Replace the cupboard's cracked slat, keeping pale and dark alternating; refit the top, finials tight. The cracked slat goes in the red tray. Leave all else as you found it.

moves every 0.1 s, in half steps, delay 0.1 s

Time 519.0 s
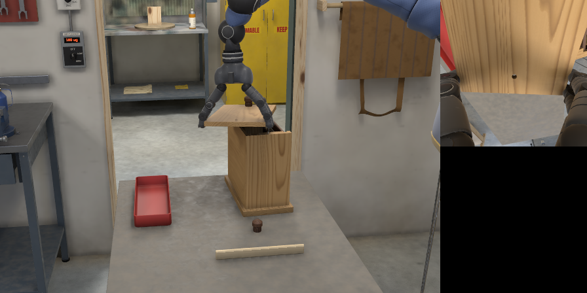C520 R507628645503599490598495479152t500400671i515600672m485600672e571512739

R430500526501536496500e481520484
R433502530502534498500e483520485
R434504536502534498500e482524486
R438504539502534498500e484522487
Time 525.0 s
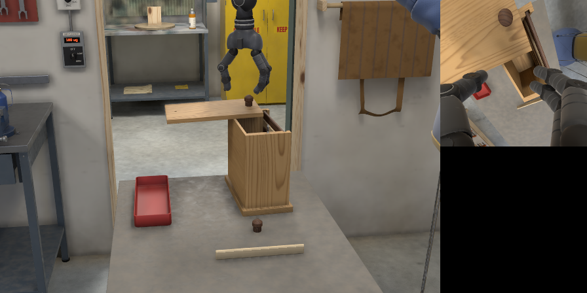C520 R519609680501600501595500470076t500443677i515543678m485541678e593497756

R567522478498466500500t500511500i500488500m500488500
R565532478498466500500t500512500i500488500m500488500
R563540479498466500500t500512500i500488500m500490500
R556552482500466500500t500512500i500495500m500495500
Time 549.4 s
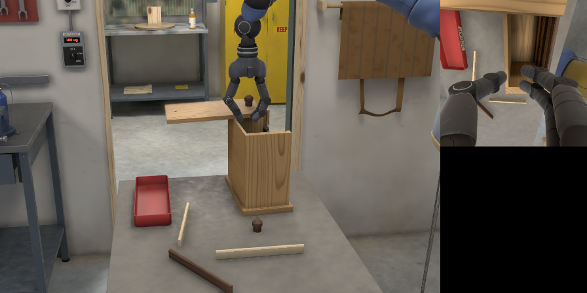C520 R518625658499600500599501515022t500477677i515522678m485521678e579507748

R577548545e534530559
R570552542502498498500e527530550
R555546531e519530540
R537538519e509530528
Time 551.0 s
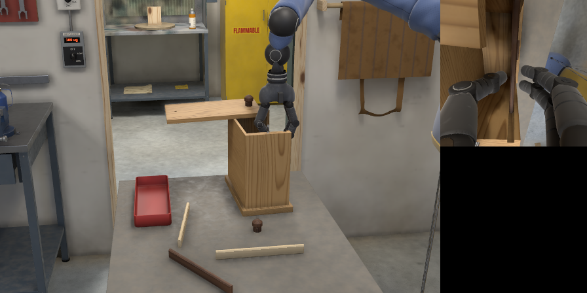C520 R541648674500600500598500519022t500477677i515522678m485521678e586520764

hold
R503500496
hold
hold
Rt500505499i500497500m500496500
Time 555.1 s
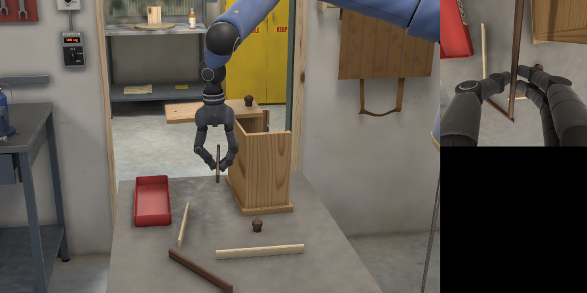C520 R496653624504600500600496501004t500486676i515513677m485513678e553524709

R475594469502506500500t500514494m500486494
R477596469502506502500e473570450
R479594470500506502500
R482592474
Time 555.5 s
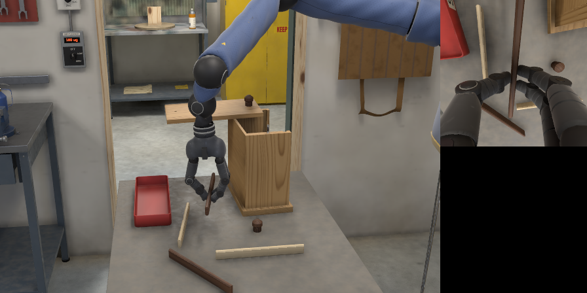C520 R490674616505600500600495496004t500486676i515513677m485513678e546539698

R487586481
R492574488
R497552493
R501532496
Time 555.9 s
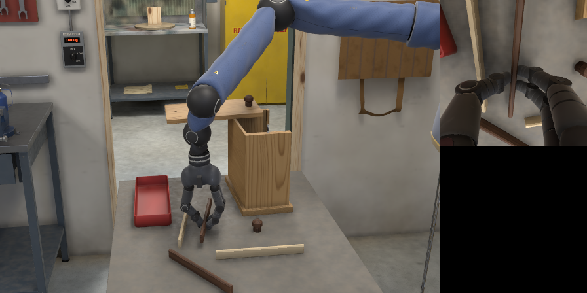C520 R487692612505600500600495495004t500486676i515513677m485513678e543553691

R504514499
hold
hold
hold
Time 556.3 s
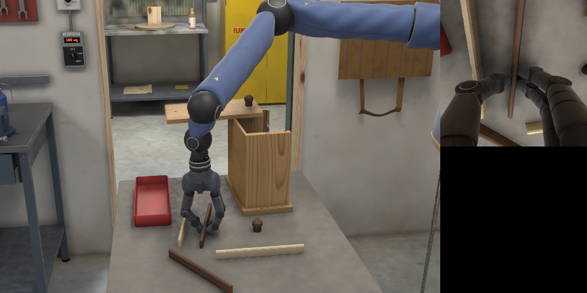C520 R487695612505600500600495495004t500486676i515513677m485512678e542556690

Rt500507497i500495498m500493497
Rt500499500i500499500m500499500
Rt500498500i500501500m500501500
Rt500498500i500503500m500503500
Rt500497500i500504500m500504500
Rt500493500i500507500m500508500
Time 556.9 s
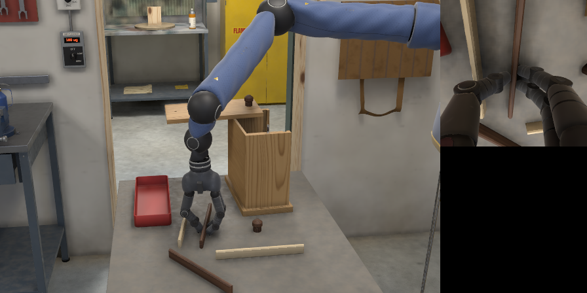C520 R487695612505600499600495495008t500484676i515515678m485514678e542556690

Rt500492500
Rt500492501i500503501m500504500
Rt500494501i500501500
Rt500495501
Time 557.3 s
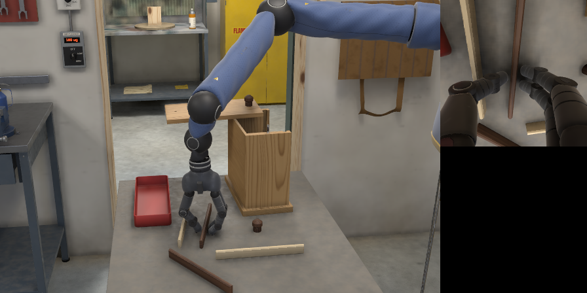C520 R487695612505600500600495495021t500478676i515521678m485522678e542556690

R502494498
R500484498t500497501
R500472498t500501501e501486496
R502462498t500503500e502474498
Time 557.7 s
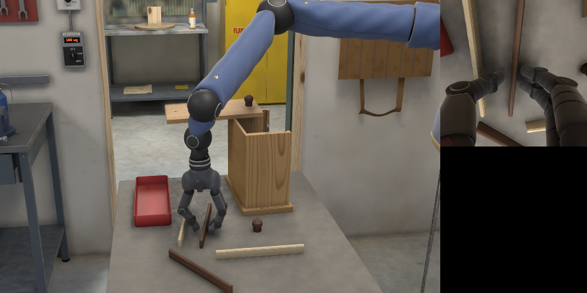C520 R487693612505600500600495495025t500473677i515521678m485522678e543555691

R505446505
R507424518
R511408529
R514402535500498500500t500501500
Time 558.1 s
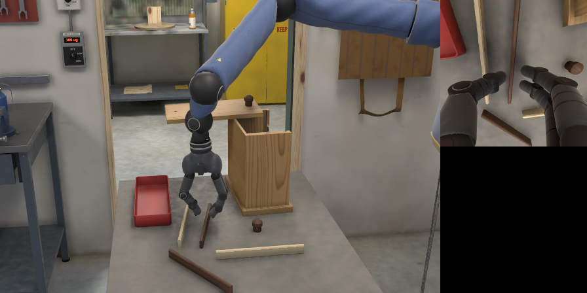C520 R487680615504600500600496495023t500476677i515521678m485522678e544546694

R517404538500496500500
R517406538500494500500e524436537
R519406540500492500500
R523404541500492500500
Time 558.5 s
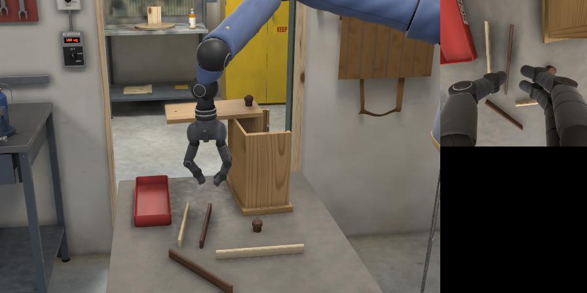C520 R491659624503600499600497499022t500477677i515521678m485522678e550532705

R528410544500492500500
R532412545500492500500
R538418548500492498500
R545424551500492498500e543450553
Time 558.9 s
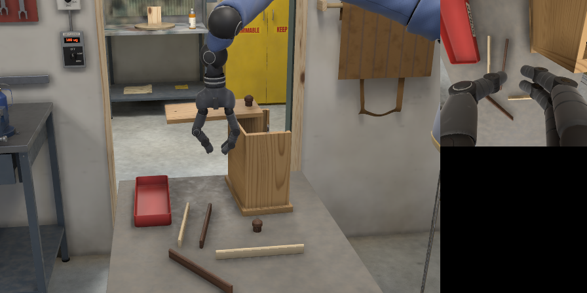C520 R497639635502600499600498505022t500477677i515521678m485522678e558518718

R555436553502492500500
R567448557502492500500
R574468559500492500500
R580486560500492500500
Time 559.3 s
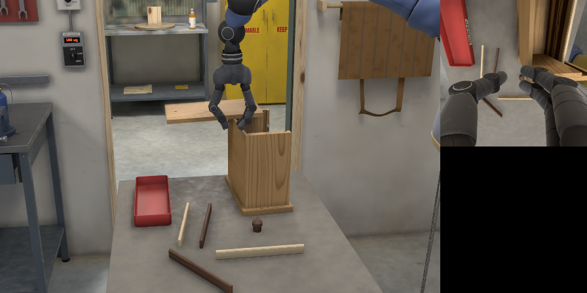C520 R510627648500600500599500511022t500477677i515521678m485522678e569508732

R582504560500494498500e548500572
R581520556500494498500e542508567
R578536553500494500500e538522566
R574548551500494500500
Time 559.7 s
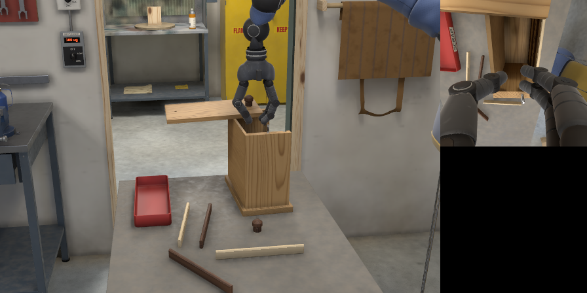C520 R527629662500600500599500516022t500477677i515521678m485522678e581507749

R566556547500494498500
R554562539
R540562526
R522548512502500500500e499528516
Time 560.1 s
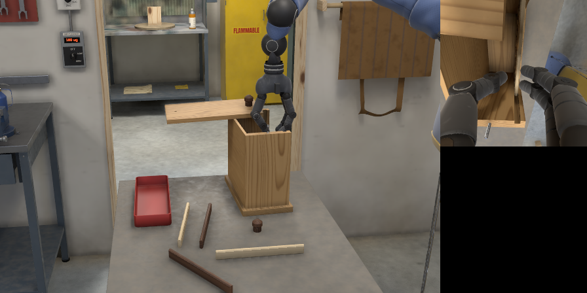C520 R539641672500600499598500519022t500477677i515521678m485522678e587515762

R511528504e497514506
R506510499
hold
hold
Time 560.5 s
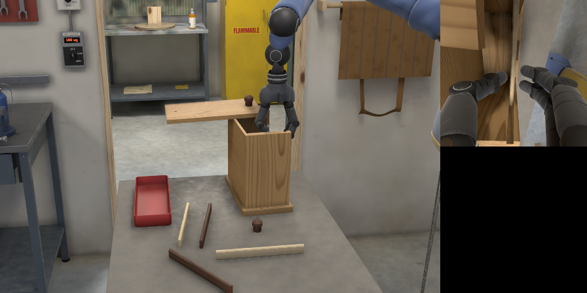C520 R542648674500600500598500519022t500477677i515521678m485522678e586518763

hold
hold
R501516496
R501532494
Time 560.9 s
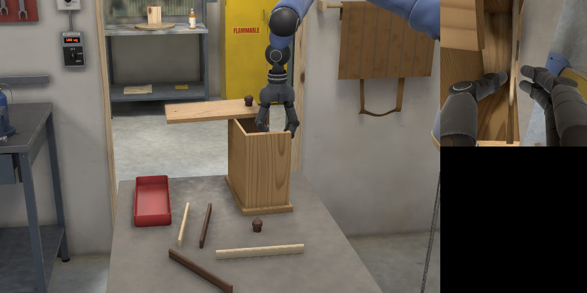C520 R542649674500600500598500519022t500477677i515521678m485522678e587518763

R501536496
R500532498
R502518498
hold
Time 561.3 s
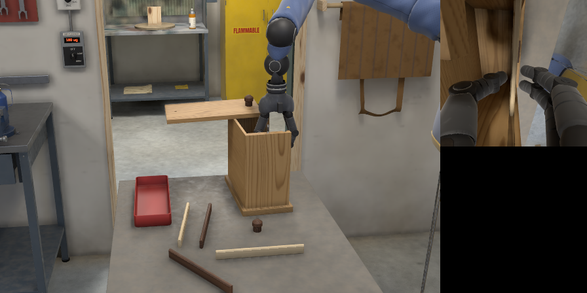C520 R541656674500600500598500519022t500477677i515521678m485522678e584523763

hold
hold
Rt500505500i500497501m500495500
Ri500496501m500494500
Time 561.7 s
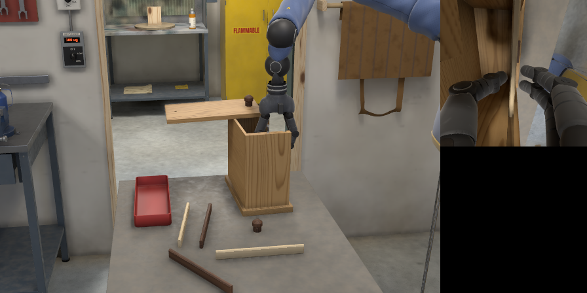C520 R542657674500600500598500519022t500477677i515521678m485521678e583524763

Rt500506500i500495500m500494500
Rt500506500i500494500m500494500
Rt500505500i500494500m500494500
Rt500501500i500494500m500494500
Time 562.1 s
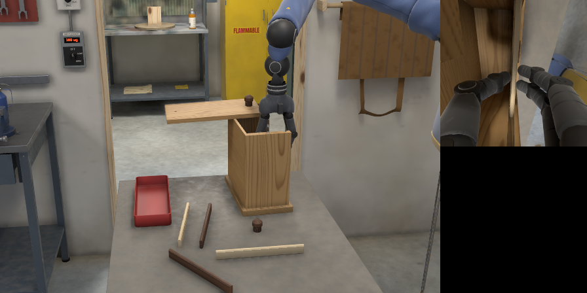C520 R541657674500600500598500519008t500484677i515516678m485515679e583524763

Ri500497499m500499499
Rt500507497i500496498m500495497
Rt500514494i500493496m500491496
Rt500518492i500490495m500488495
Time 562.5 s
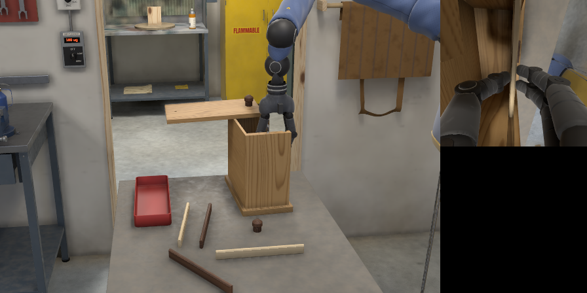C520 R541657674500600500598500519006t500484677i515513678m485513678e583524763

R501494496t500516493
R503478496i500489496
R503458496e515476505
R503436496e522464504
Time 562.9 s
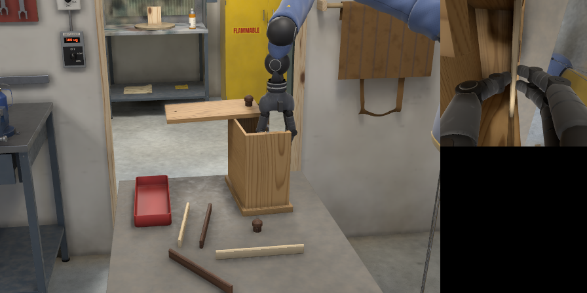C520 R541655674500600500598500519004t500486676i515513678m485513678e584523763

R501422496e527460507
R501414496e529460507
R503414496e529460507
R501416496e528460505
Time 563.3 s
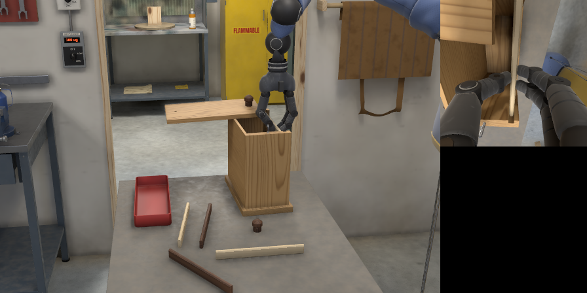C520 R541637674499600500598501519004t500486676i515513678m485513678e590514764

R497414493e526460501
R486414475e511458484
R474418454e491458462
R449440434500502498500e466468441
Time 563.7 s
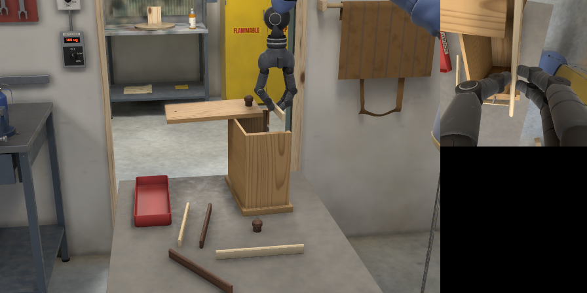C520 R539619670499600500598501519004t500486676i515513678m485513678e594504762

R432468426500504498500e448482429
R422496428500506500500e439500425
R419516432500506500500e436512427
R425534435500506500500e434526427
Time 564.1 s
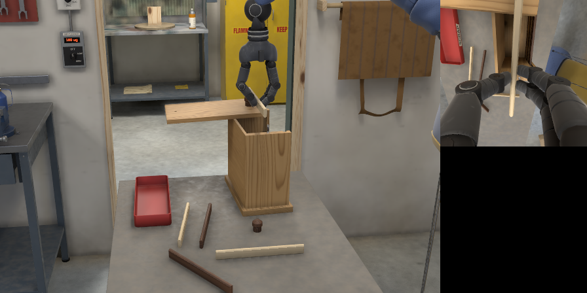C520 R524614655501600500599499516004t500486676i515513678m485513678e584498746

R431542434500508500500e436532429
R440554430500508502500
R452562428500508502500
R463572428500510500500
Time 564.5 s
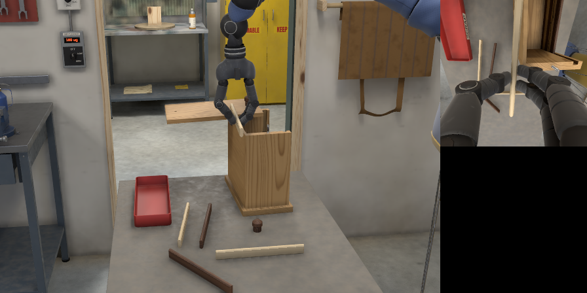C520 R509625640503600500599497510004t500486676i515513678m485513678e570504729

R472578430500508500500
R480584433500508502500e452558440
R487588439500508502500e457560445
R493592448500508502500e460568452
